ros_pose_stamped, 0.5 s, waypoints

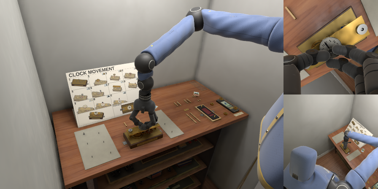R 665 -71 950, 0 0 -100, -94 -34 0, 0, tips 0 -13 159, 15 12 161, -15 1 156. Base. Camera 293 613 1630, 42 -74 -53, -86 -52 4
pose: {position: {x: 0.6652, y: -0.0714, z: 0.9501}, orientation: {x: 0.819, y: -0.574, z: -0.002, w: 0.001}}
gripper: {position: 0.0000}
thumb: {thumb_x: 0.0000, thumb_y: -0.0132, thumb_z: 0.1591}
index: {index_x: 0.0152, index_y: 0.0121, index_z: 0.1609}
middle: {middle_x: -0.0152, middle_y: 0.0006, middle_z: 0.1559}
base: {forward: 0.0000, left: 0.0000, turn_left: 0.000}

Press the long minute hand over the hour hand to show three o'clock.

pose: {position: {x: 0.6648, y: -0.0716, z: 0.9504}, orientation: {x: 0.819, y: -0.574, z: -0.003, w: 0.001}}
gripper: {position: 0.0107}
thumb: {thumb_x: 0.0000, thumb_y: -0.0206, thumb_z: 0.1590}
index: {index_x: 0.0152, index_y: 0.0187, index_z: 0.1608}
middle: {middle_x: -0.0152, middle_y: 0.0109, middle_z: 0.1571}
